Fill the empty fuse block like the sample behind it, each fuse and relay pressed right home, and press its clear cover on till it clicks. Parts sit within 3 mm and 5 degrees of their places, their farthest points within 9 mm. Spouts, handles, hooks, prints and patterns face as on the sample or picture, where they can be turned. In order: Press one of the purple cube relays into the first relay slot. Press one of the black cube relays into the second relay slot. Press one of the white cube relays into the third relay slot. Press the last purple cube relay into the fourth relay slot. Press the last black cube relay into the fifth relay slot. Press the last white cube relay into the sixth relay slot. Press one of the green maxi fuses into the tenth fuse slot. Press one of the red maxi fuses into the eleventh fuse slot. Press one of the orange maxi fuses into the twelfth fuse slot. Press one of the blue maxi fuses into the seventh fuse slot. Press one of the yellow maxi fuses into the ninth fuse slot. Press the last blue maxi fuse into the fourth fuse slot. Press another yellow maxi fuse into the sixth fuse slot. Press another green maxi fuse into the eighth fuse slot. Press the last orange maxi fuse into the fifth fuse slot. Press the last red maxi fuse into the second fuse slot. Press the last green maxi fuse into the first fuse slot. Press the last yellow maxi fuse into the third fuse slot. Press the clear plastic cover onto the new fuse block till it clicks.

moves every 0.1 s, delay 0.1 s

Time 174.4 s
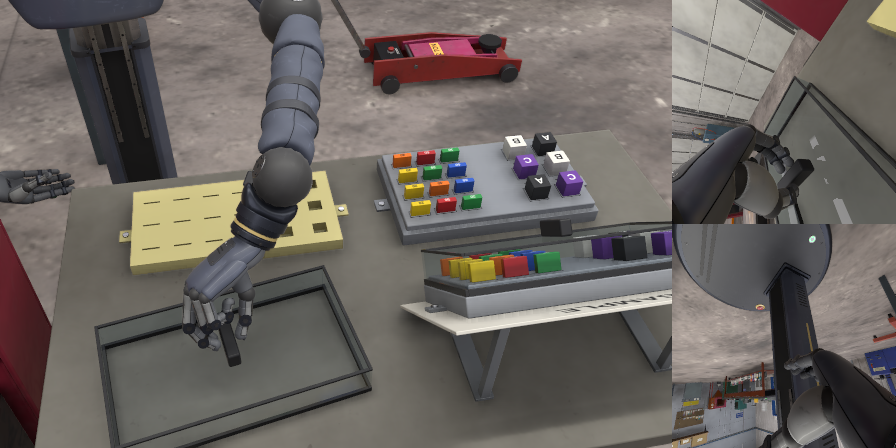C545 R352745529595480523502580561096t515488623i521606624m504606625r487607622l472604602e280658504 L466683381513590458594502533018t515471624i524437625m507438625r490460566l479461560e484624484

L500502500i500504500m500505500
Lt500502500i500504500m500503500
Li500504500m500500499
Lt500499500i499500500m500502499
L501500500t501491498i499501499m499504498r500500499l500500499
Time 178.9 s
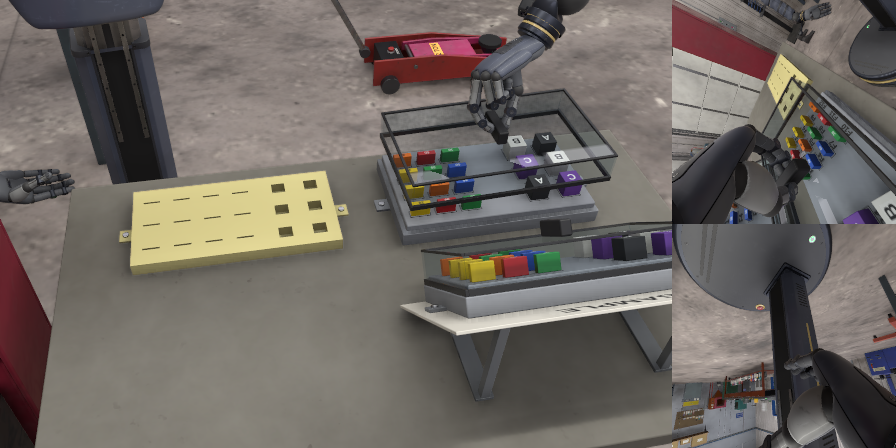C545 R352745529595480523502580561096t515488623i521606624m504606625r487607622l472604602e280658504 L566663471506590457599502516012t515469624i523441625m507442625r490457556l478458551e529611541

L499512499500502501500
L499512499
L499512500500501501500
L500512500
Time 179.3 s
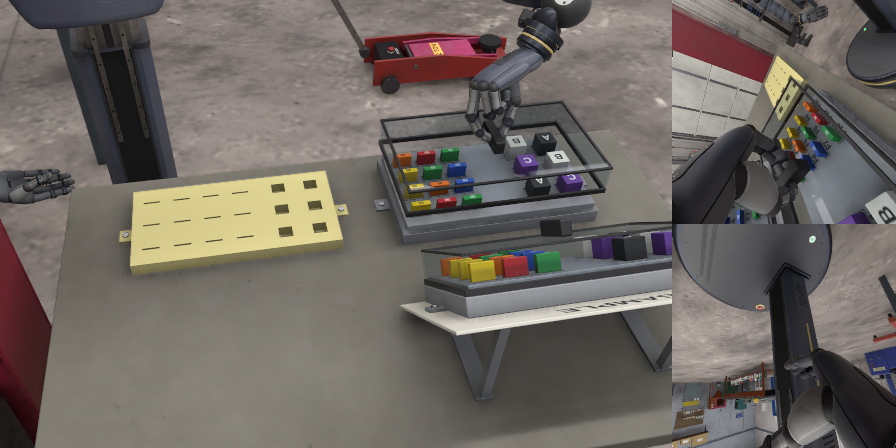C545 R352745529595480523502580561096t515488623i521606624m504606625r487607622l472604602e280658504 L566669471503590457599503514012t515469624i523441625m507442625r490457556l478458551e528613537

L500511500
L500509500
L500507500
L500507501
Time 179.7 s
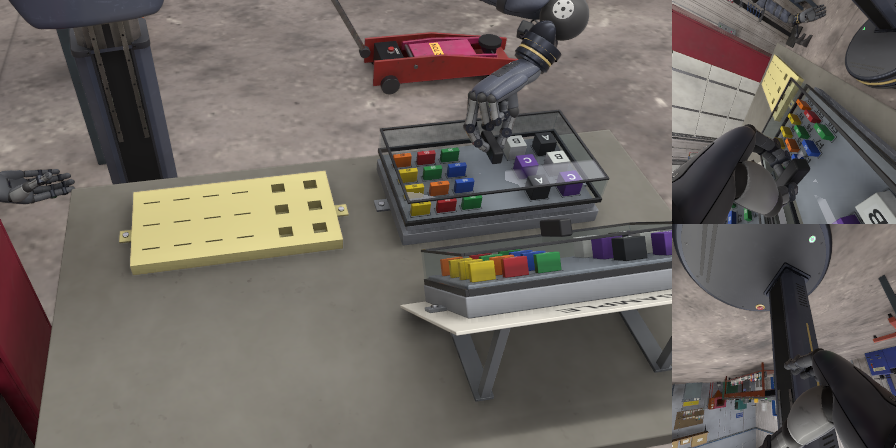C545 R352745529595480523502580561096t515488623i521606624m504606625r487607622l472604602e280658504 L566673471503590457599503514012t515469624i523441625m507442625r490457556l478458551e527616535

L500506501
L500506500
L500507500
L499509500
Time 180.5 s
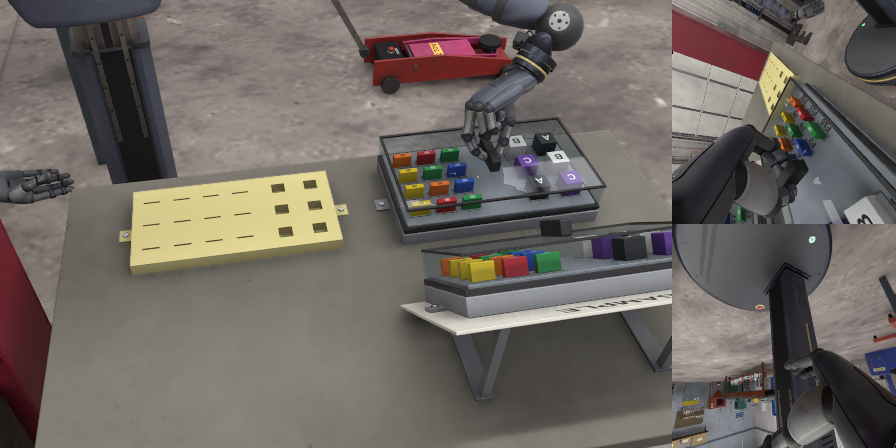C545 R351745530595480523502580560096t515488623i521606624m504606625r487607622l472604602e280658504 L565677471503589455599504514012t513470624i523443624m506443624r490457556l478458551e525619530

L502526500
hold
L503517499
L502509499
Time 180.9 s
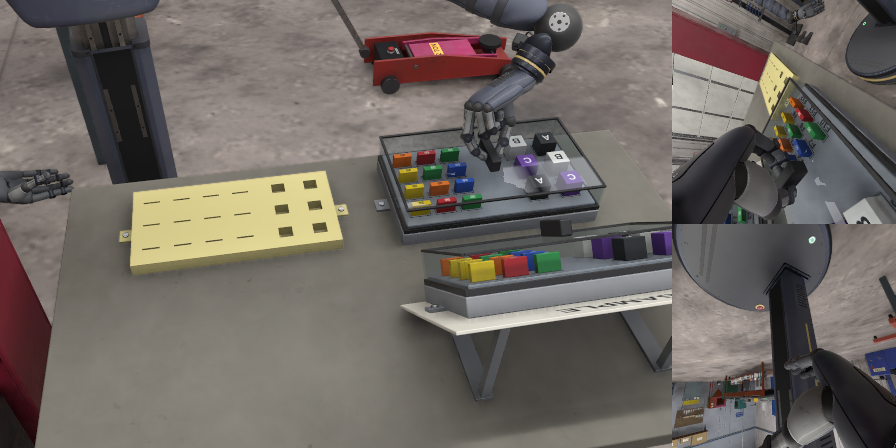C545 R351745530595479523503580560096t515488623i521606624m504606625r487607622l472604602e280658505 L565677471503589455599504514012t513471623i522443624m505444624r490457556l478458551e525619529

L502502500
L501497500
L500497500
L500498500
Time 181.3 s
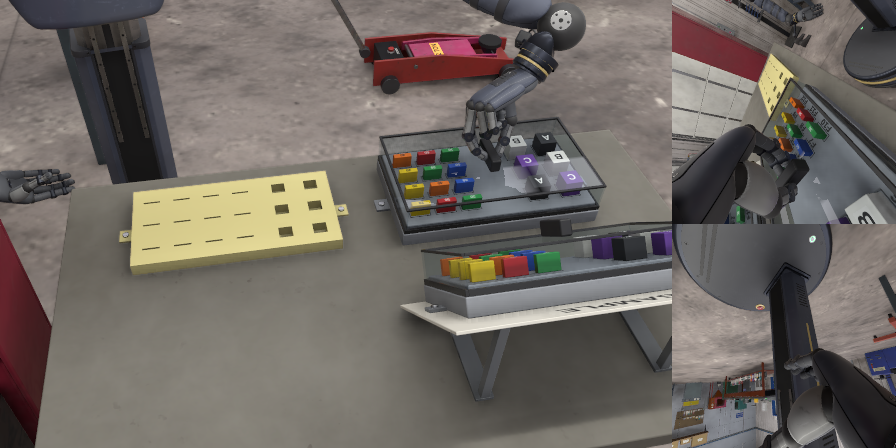C545 R352745529595480523502580561096t515488623i521606624m504606625r487607622l472604602e279658504 L566677471503590457599503514012t515469624i523442625m506442625r490457556l478458551e526618534

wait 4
L500498501t501485496i499507497m500509496
hold
hold
L500499501t500492498i500504499m500505498
L500498501t500500499i500500501m499500500
L500493501t500502500i500499500m499499500
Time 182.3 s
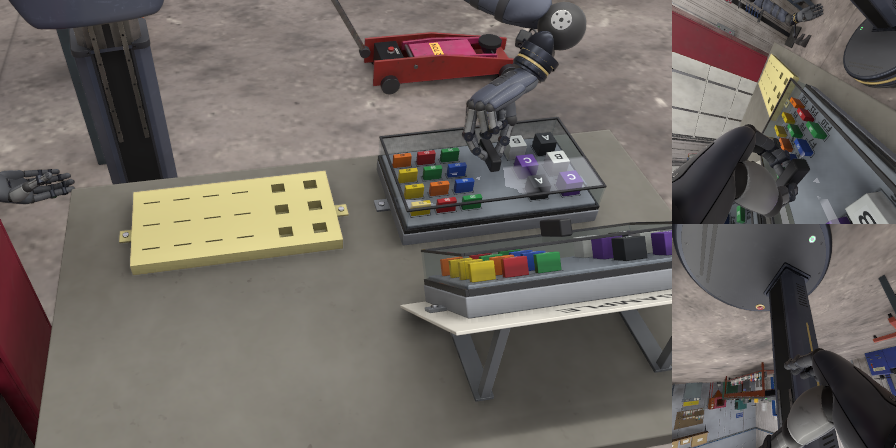C545 R352745529595480523502580561096t515488623i521606624m504606625r487607622l472604602e280658504 L566676471503590457599503514013t515469624i523441625m507442626r490457556l478458551e526618534

L500487501t500503500i499498500m500498500
L500478501t500503500i500497499m500497499
L499470501t500507500i500491500m500489500r500501502l500501501
L498459505t500515500i500483500m500482500r500503503l500501504
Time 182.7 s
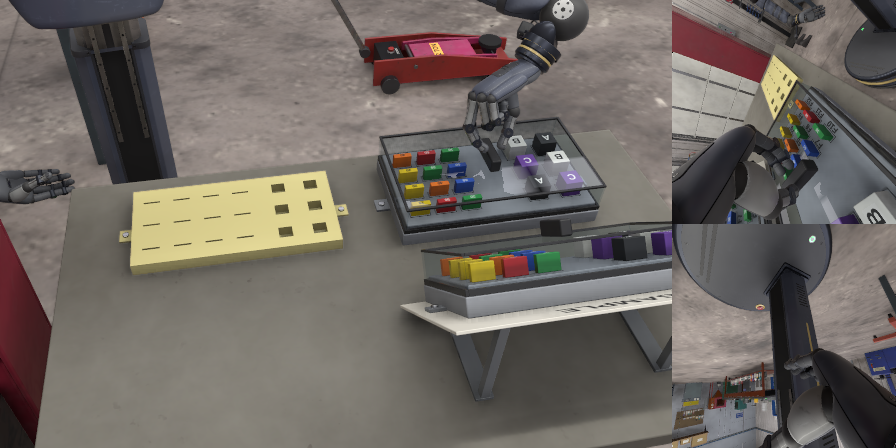C545 R352745529595480523502580561096t515488623i521606624m504606625r487607622l472604602e280658504 L566669471503590457599503514020t515473624i523438625m506438625r490457556l478458551e528614537

L497452511t500521501i500477501m500477500r500502506l500501503e506478527
L495453517t501525501i500475500m500476500r500501504l501501505
L494461520t501525498i501475499m500475499l500500503
L495472517t500517498i501482498m500480499r500500502l500500503
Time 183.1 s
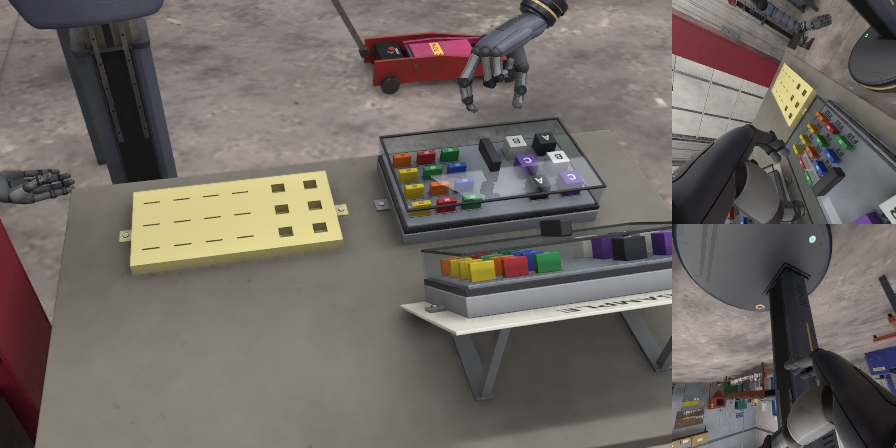C545 R352745529595480523502580561096t515488623i521606624m504606625r487607622l472604602e280658504 L564650476503590457599503514075t515499625i523409626m506409626r490460562l478460556e530606550

L497483511t500509498r500500502
L498492505i500496499r500500502
Lr500500502l501500501
Lr500500502
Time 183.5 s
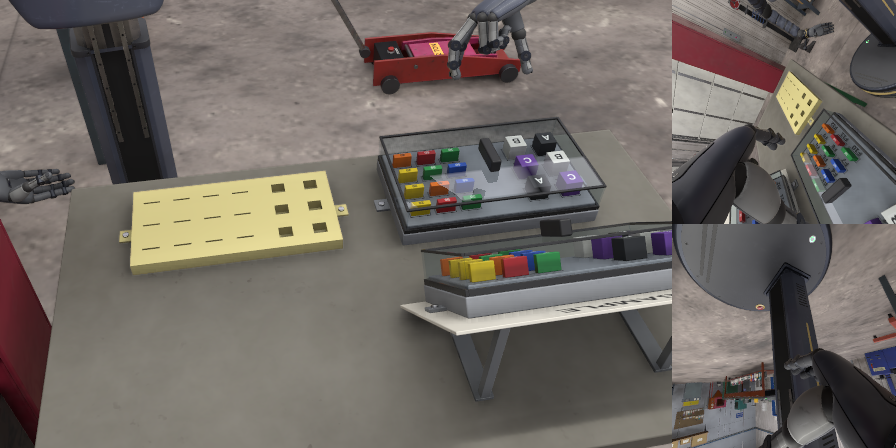C545 R352745529595480523502580561096t515488623i521606624m504606625r487607622l472604602e280658504 L563644481503590457599503514096t515512623i524394624m506394625r490460564l478460558e530605554

Lr500500502l500501501
Ll500501501
hold
hold
L500501499
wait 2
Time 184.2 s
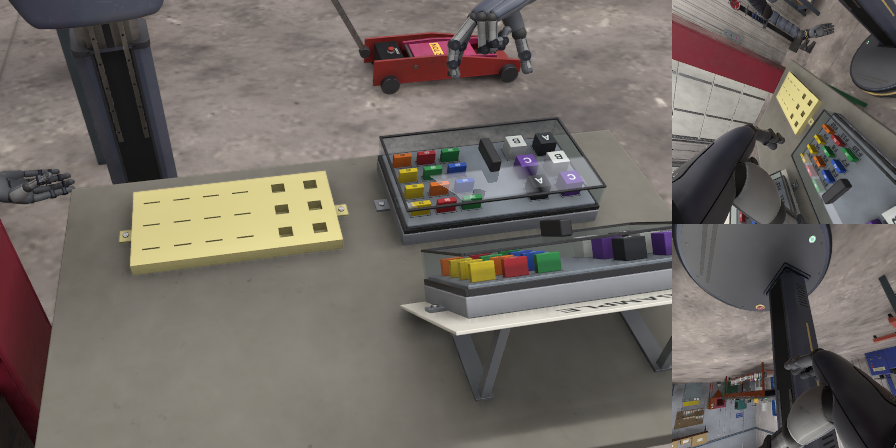C545 R352745529595480523502580561096t515488623i521606624m504606625r487607622l472604602e280658504 L563644480503590457599503514096t515512623i524394624m506393625r490460566l479461560e530605553

hold
hold
hold
hold
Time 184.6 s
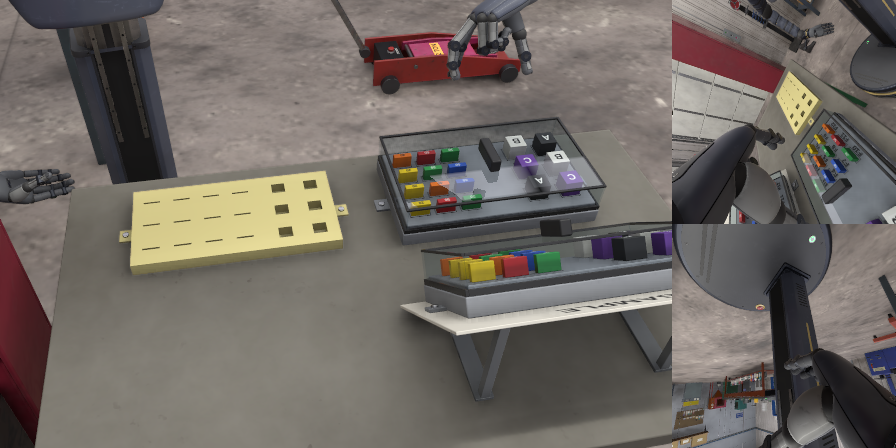C545 R352745529595480523502580561096t515488623i521606624m504606625r487607622l472604602e280658504 L563644480503590457599503514096t515512623i524394624m506393625r490460566l479461560e530605553

hold
hold
hold
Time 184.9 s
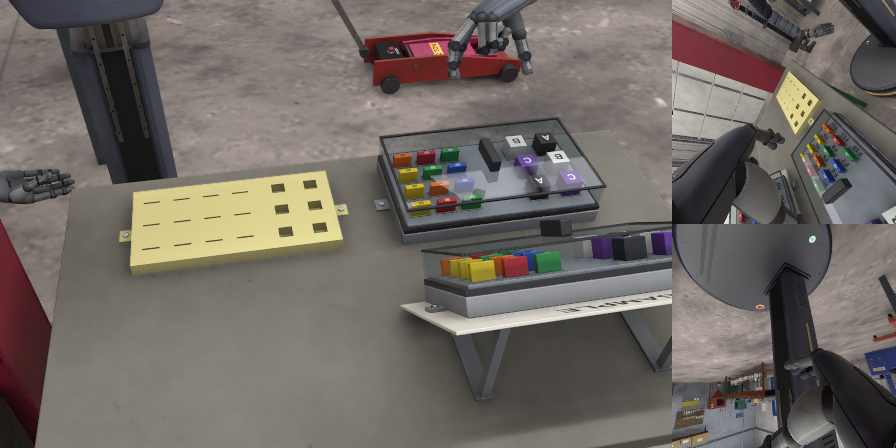C545 R352745529595480523502580561096t515488623i521606624m504606625r487607622l472604602e280658504 L563644480503590457599503514096t515512623i524394624m506393625r490460566l479461560e530605553

hold
hold
hold
hold
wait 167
done
